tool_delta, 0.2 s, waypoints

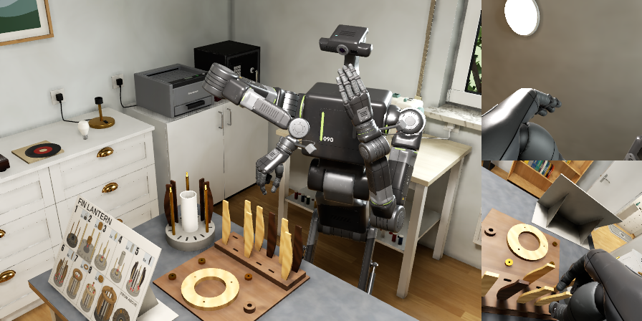R 91 789 1389, -4 100 -1, -89 -4 -46, 8, tips 15 30 125, 15 63 126, 7 44 74, -10 40 66, -21 39 60. L 328 431 1433, -34 -53 78, 21 76 61, 96, tips 15 12 123, 21 -106 124, 4 -106 125, -13 -107 122, -28 -104 102. Base. Camera 1885, 0 44 90, 100 0 0

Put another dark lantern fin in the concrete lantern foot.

R544510515500503469501t500500500i499500500m500500500r500500499l500500500 L500500500 B500500500
